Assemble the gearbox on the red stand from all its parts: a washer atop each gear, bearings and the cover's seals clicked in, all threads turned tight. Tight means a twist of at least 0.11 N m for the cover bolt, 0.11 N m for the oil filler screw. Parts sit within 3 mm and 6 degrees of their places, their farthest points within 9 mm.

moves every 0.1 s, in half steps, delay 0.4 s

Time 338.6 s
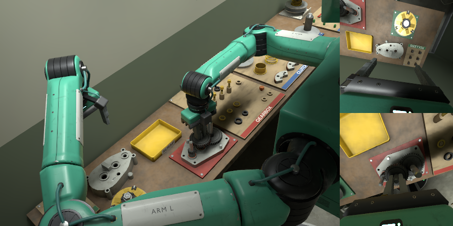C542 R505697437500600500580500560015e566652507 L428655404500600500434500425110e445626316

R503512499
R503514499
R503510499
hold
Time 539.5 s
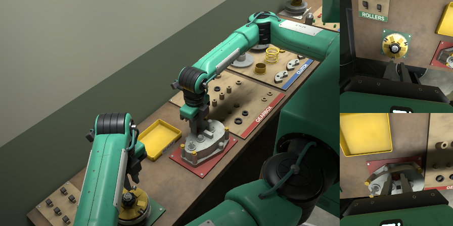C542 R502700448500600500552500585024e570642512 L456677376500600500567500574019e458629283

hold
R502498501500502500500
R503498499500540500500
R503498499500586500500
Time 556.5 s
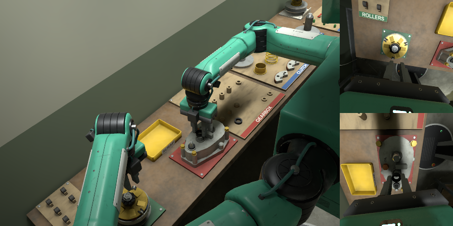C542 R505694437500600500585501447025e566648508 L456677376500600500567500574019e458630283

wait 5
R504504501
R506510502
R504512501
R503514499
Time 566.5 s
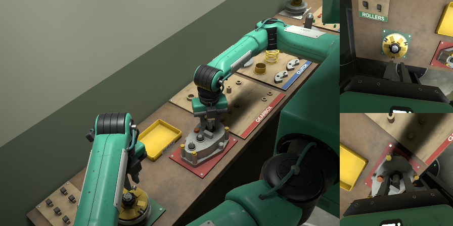C542 R514699448500600500600500508037e578652515 L456677376500600500567500574019e458630283

hold
hold
hold
R503504499
R504516501
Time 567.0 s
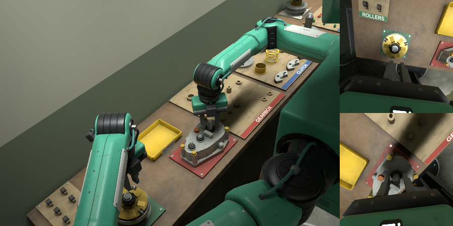C542 R514698448500600500600500508029e578651515 L456677376500600500567500574019e458630283

R504526501
R504534501
R504538501
R504538501
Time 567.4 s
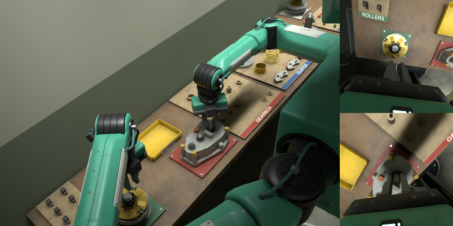C542 R514699448500600500600500508022e578651515 L456677376500600500567500574019e458630283

hold
hold
hold
R504516501
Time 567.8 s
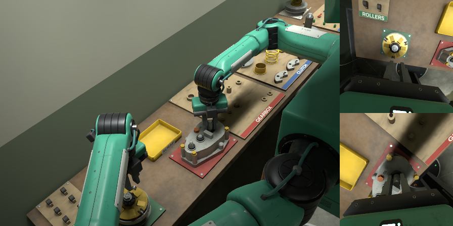C542 R514699448499600501600501508022e578651515 L457677375500600500567500574019e458629283

R504490501
R504450501
R507410497
R527400489
R549410480e505436511
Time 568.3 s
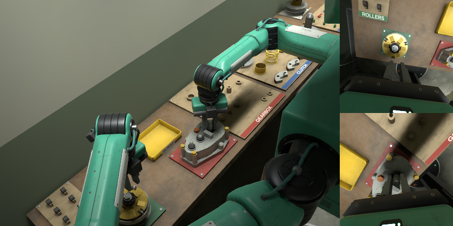C542 R514699448500600501600500508022e578651515 L457677375500600500567500574019e458630283

R575436471e516432516
R589458464500500500538e518450512 Le498500503
R599472460e516474508
R597476459e509484504
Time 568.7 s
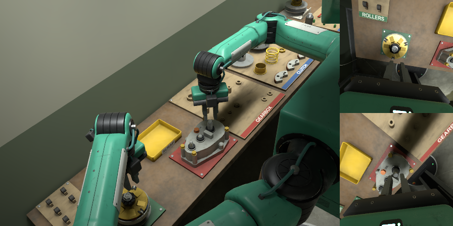C542 R516685447500600500600500508022e577644516 L456677376500600500567500574019e458630283

R585482466499500497500e506490506
R566484474e503490502
R539492485e502494501
R516498494
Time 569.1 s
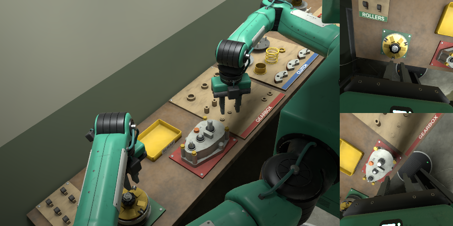C542 R532674440499600501600501508048e580633519 L456677376500600500567500574019e458630283

hold
hold
hold
hold
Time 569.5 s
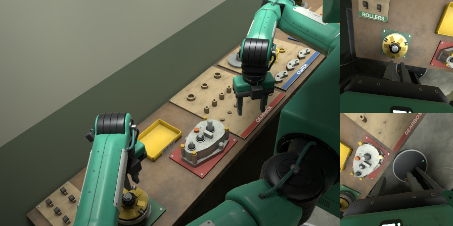C542 R546672434500600501600500508060e581631519 L456677375500600500567500574019e458630283

R504500501
hold
hold
R503500499
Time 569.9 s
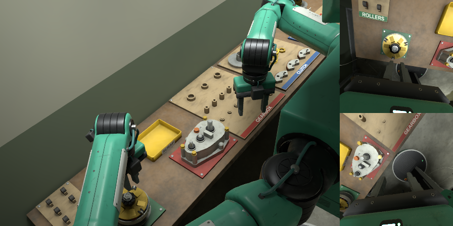C542 R546672434500600500600500508060e581631519 L456677376500600500567500574019e458630283

hold
hold
hold
hold
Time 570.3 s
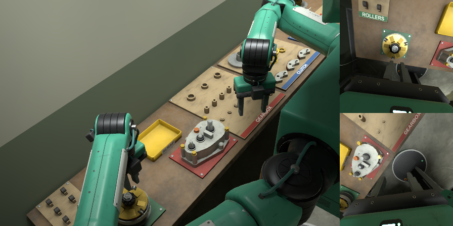C542 R546672434500600500600500508060e581631519 L456677376500600500567500574019e458630283

hold
hold
hold
hold
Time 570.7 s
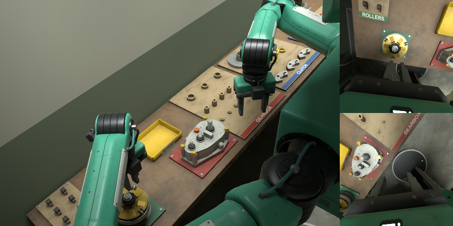C542 R546672434500600500600500508060e581631519 L456677376500600500567500574019e458630283

done
